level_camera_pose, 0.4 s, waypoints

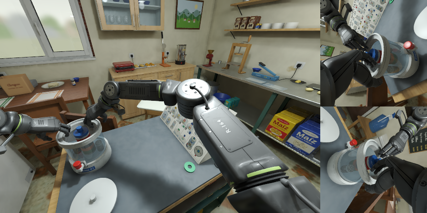R -286 357 424, -23 91 34, -84 -1 -54, 40, tips 12 13 104, 20 66 106, 5 66 105, -8 33 55, -18 33 50. L -411 358 341, -23 91 34, -83 0 -55, 40, tips 12 -13 104, 20 -66 105, 5 -65 105, -9 -34 55, -18 -33 49. Base. Head -26 32. Camera 562, 0 53 85, 100 0 0
R429589356477591534416499446040t500500500i500500500m500500500r500500500l500500500 L397589335477591534417500445040t500500500i500500500m500500500r500500500l500500500 B500500500 E500500

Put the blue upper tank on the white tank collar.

R446579356476592532404482480039 L392582320485595526443514419039r500501501l500501501
